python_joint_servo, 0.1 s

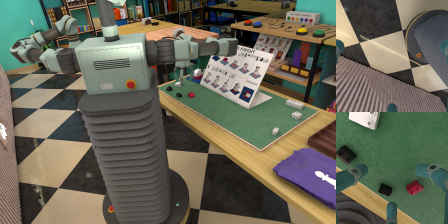R joints 69 64 -75 126 -132 111 -25, 371 -295 88, -5 5 -100, -66 -75 0, 78, tips 0 -48 147, 40 23 147, -40 23 146. L joints 91 64 -66 132 -125 138 -72, 343 295 252, 0 0 -100, 0 -100 0, 142, tips 0 82 147, 71 -41 147, -71 -41 147. Torso joints 316. Base. Camera -985 -262 702, 85 5 -52, 0 -100 -10
right.servo_j([1.204, 1.119, -1.311, 2.191, -2.302, 1.935, -0.428])
right.gripper.move(0.078)
right.move_thumb(0.000, -0.048, 0.147)
right.move_index(0.040, 0.023, 0.147)
right.move_middle(-0.040, 0.023, 0.146)
left.servo_j([1.586, 1.114, -1.152, 2.298, -2.185, 2.408, -1.253])
left.gripper.move(0.142)
left.move_thumb(0.000, 0.082, 0.147)
left.move_index(0.071, -0.041, 0.147)
left.move_middle(-0.071, -0.041, 0.147)
torso.move(0.316)
base.move(0.000, 0.000, 0.000)

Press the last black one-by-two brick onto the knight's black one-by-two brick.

right.servo_j([1.124, 1.184, -1.304, 2.412, -2.324, 1.906, -0.286])
right.move_thumb(0.000, -0.047, 0.147)
right.move_index(0.040, 0.024, 0.147)
left.servo_j([1.585, 1.113, -1.153, 2.297, -2.186, 2.407, -1.254])
